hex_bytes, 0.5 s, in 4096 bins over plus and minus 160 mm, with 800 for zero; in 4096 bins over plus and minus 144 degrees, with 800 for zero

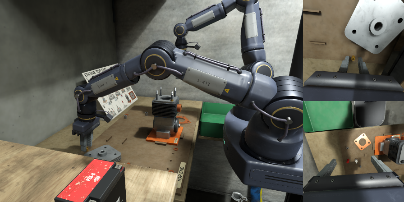R 150 191 1037, 0 100 0, -30 0 -95, 110. L -265 408 681, -14 99 4, -30 0 -96, 28. Base. Camera 1242, 0 31 95, 100 1 0

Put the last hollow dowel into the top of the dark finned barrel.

8008008008008008000008077FF832800800800FFF800800800
